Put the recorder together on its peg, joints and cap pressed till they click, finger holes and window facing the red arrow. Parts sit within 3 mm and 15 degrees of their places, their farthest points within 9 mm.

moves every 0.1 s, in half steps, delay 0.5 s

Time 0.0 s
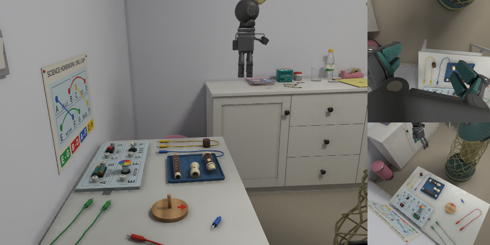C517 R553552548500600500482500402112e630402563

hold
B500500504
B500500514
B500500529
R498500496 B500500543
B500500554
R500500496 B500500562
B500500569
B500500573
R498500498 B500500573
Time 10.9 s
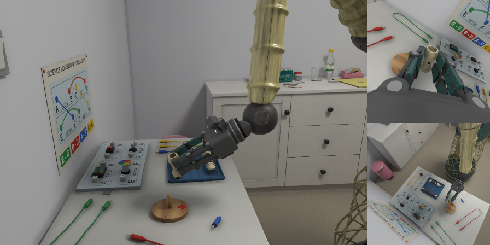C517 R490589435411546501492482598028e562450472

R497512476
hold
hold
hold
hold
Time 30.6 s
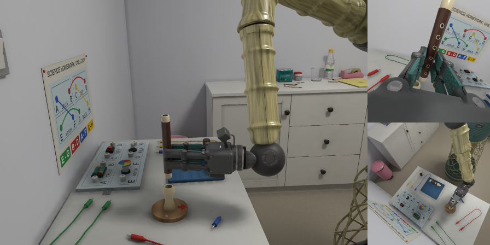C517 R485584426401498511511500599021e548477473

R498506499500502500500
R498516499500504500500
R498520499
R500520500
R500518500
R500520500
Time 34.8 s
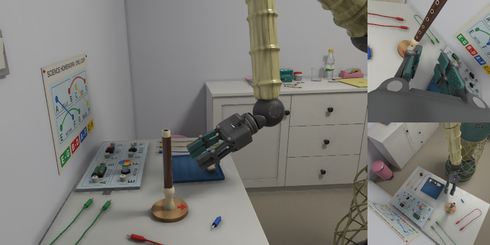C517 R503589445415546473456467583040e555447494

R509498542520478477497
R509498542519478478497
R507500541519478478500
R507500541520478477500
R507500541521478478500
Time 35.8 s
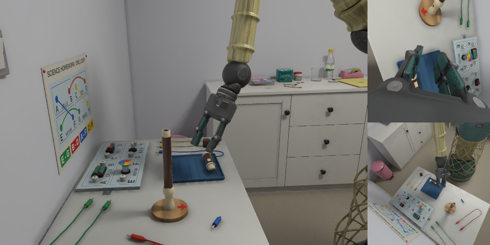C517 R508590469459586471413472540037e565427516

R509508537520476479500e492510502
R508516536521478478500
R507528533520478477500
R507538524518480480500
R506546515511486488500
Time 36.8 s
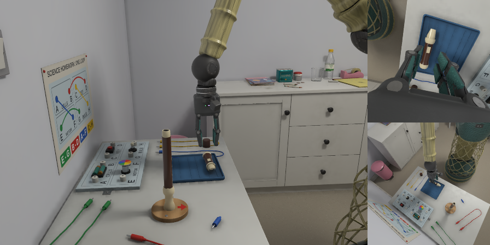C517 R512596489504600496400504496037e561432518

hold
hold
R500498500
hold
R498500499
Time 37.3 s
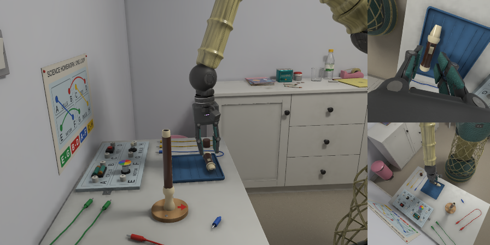C517 R513602490507600499400506494037e558437516

hold
hold
hold
R503522499500500500495
R504544500
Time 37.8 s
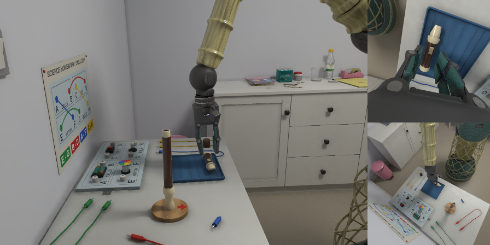C517 R512602490506600499400506494037e558437516

R503550499
R500538500e481528494
R503520499e489518499
R503506499e497506501
hold
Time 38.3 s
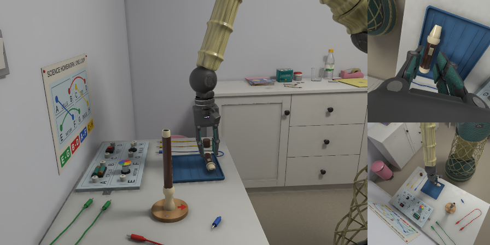C517 R513605490507600499400506494032e557438515

hold
R500500500500500500484
hold
hold
hold
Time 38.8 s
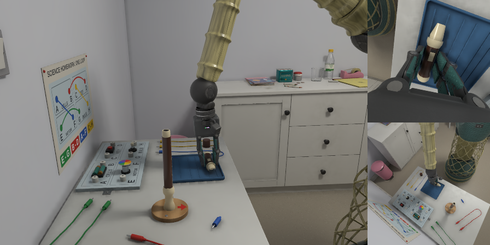C517 R513612490506600499400506494032e553444514

R500486500
R500464500
R500444496497504505500
R497430489492510511500
R494432485485516515500
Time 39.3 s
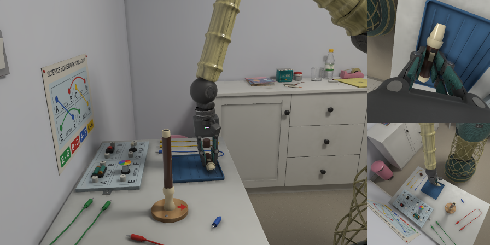C517 R513612490506600499400506494023e553444514

R492442482481520519500
R489454478480522521500
R489456474480524521500
R489458471481522522500
R485460469481522522500
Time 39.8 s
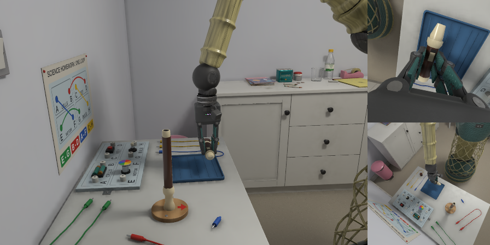C517 R512598488499600492400499501023e561433518

R485464465480522521500
R483466464479522522500
R485468465479522522500
R486466463480522521500e509490491
R484466462481522522500e508492481
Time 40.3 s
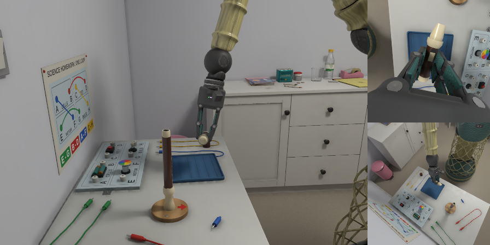C517 R509587482478595478404483521023e567425524

R484468462480522523500e505496482
R483468464479522522500e501500482
R483468464480522521500e500500479
R486468463481522522500e497504476
R486468463480522523500e497506473
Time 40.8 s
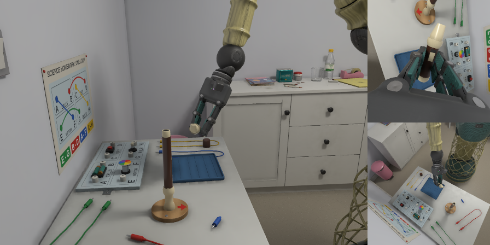C517 R504578472454583468416471545023e571421525

R484466462479522522500e496508470
R485466465480522521500e493510467
R485466465481522522500e493512462
R486468463480522523500e491516458
R484468462480522523500e492518457
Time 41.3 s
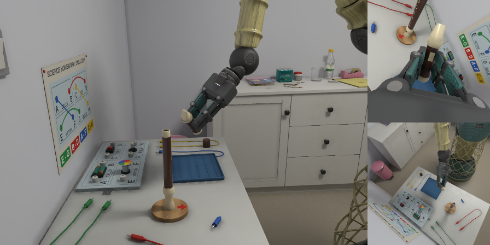C517 R500568460430563467437465569023e571421517

R483466464479522522500e493518455
R485468465480522521500
R486468463481522522500
R486468463481522522500
R485466465480522523500
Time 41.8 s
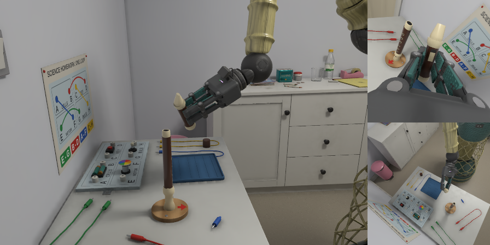C517 R495559451413541474460470587023e570424507

R485468465479522522500
R486472463480522521500
R482480458481522522500e490538440
R481490451480522523500
R484504450485518519500
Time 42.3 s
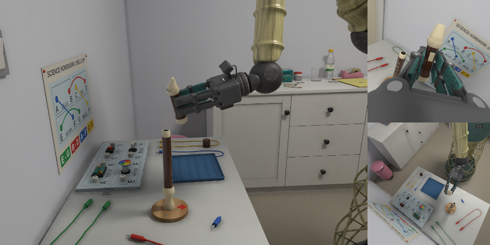C517 R491550441402518488485482597023e568430495

R486516456492510510500
R489514471
R496506486499500502500
hold
R501500498
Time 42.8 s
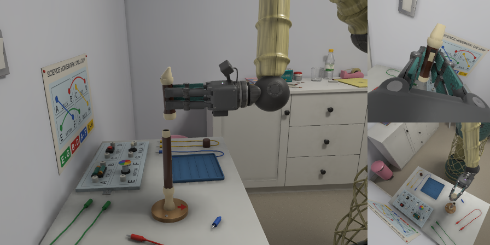C517 R486546430400500505505498600023e565438483

hold
R500504500
R502510501
R502514501
R503514499
R501516498
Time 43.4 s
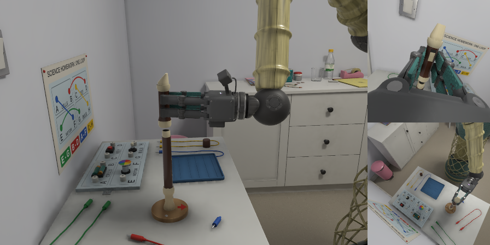C517 R484548425400497508508500600023e563445477

R498518499e497514489
R498520499
R500520500
R502518501
hold
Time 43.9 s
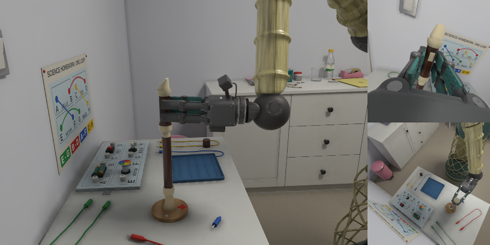C517 R485552425400497508508500600023e561448475

hold
hold
R497506501
R497502501501500498522
hold
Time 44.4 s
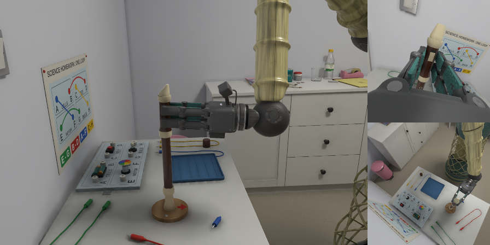C517 R485555425400496508508500600023e561451474

hold
hold
hold
hold
hold
R526494498
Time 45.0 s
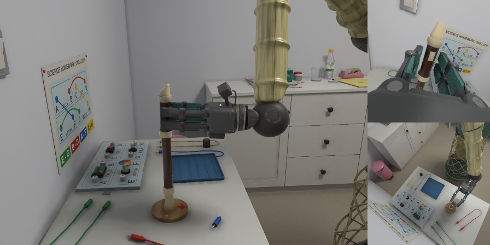C517 R484555425400497508508499600046e561451474

R552492501498500499500
R568496517492504489500e512472516
R567508541489510478500e502466542
R545518568487512470500e489466574
R521526587484512466500
R511530593483514468500
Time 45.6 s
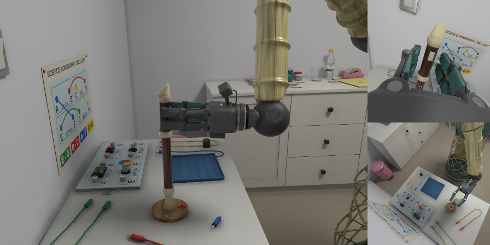C517 R488554425400497508508499600046e562449474

R511532593483514468500
R512532591484512466500e482486616
R511530593484512466500
R511528593484514466500
R512530591484514466500
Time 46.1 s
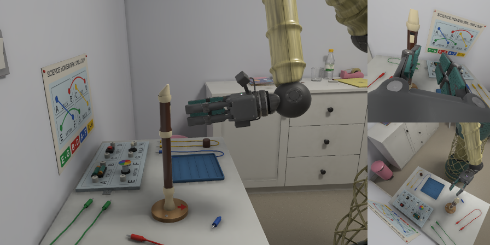C517 R500557438403518515516507598046e560442488

R512530591486514467500
R514528592486512467503e510502624
R512528591484512466500e516506625
R513528589484514466500
R513530589484514466500
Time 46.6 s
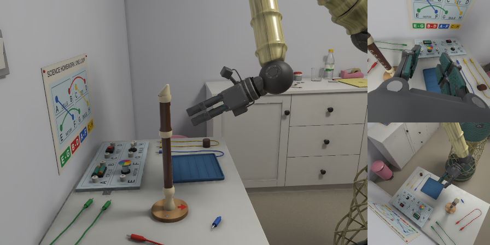C517 R504567465417552521533515593046e555440528

R512528591486512467500
R515528590486512467500
R515528590483514468500
R513528589483514468500
R513528589486512467500
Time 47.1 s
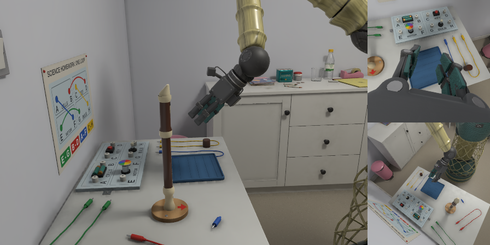C517 R507575490440577520549515586049e559442562

R514528587486512467500
R511534584486512467500
R511550572486512467500
R509566558487512470500
R505564532492508482500
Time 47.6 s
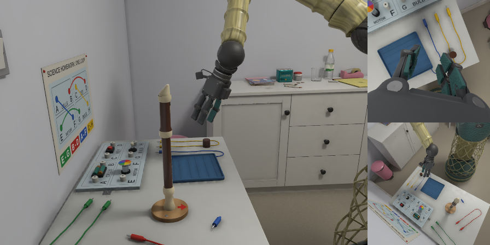C517 R511583515468594512563511577049e570451593

R503552511
R502526501
R502506496
hold
hold
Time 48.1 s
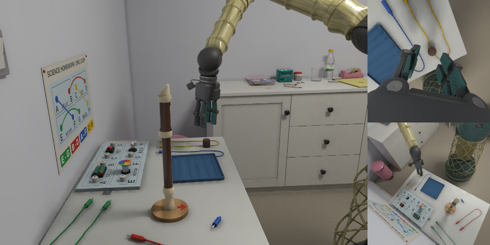C517 R514597535498600501572501569049e574468610

R501514498500500500497
R502528496
R503538495500500500497
R502542496
R503536499
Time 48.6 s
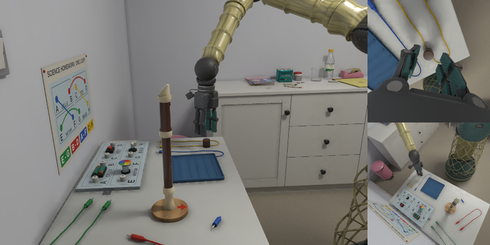C517 R514602536498600501573501568049e572469609

R502526501
R500512500
hold
hold
R503500499
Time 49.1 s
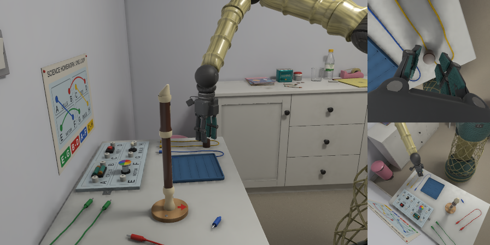C517 R515611535499600501573500569044e568472606

hold
hold
R500498500500500500477
hold
hold
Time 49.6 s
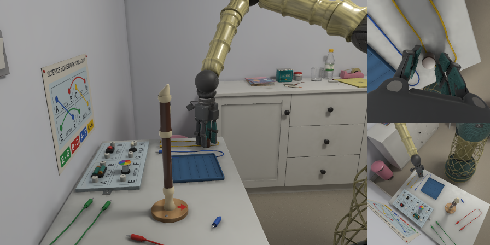C517 R515614535499600501573501568044e567473605

R501500498
hold
hold
R501486498
R501464498
R499436493
